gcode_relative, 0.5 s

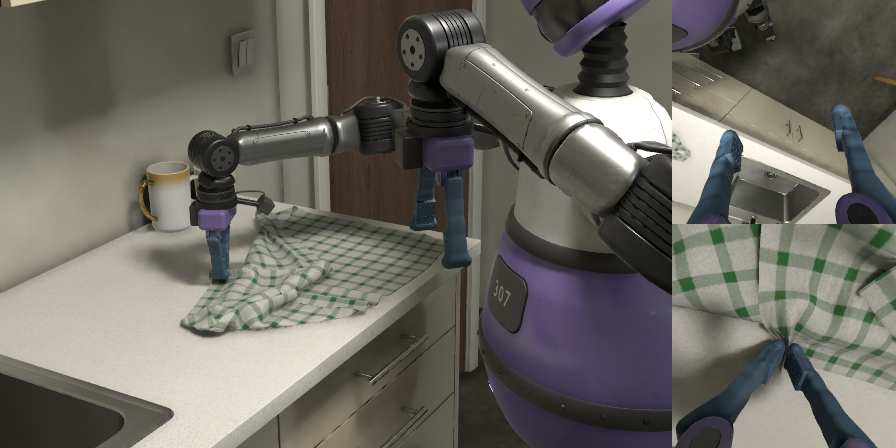R 498 -469 27, 0 0 -100, 37 93 0, 2. L 340 231 328, 0 0 -100, 0 100 0, 100. Camera 699 1293 763, -21 -91 -35, -97 23 -2

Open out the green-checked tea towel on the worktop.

T1 G91 G1 X70.9 Y21.8 Z52.0 A0.0 B-0.1 C16.9 S0.0
T2 G91 G1 X0.0 Y-0.1 Z0.0
